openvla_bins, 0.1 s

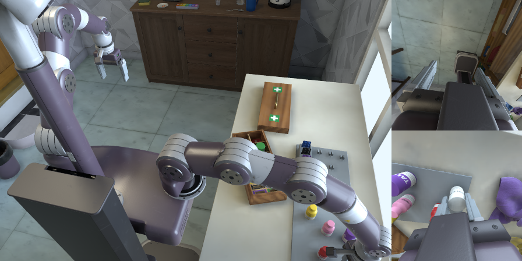R 473 432 907, 6 69 72, 9 72 -69, 40. L -342 -227 1237, 7 69 72, 96 14 -23, 94. Base. Camera 1045, -7 -69 -72

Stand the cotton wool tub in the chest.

128 128 128 128 128 128 13 128 128 128 128 128 128 255 128 128 128
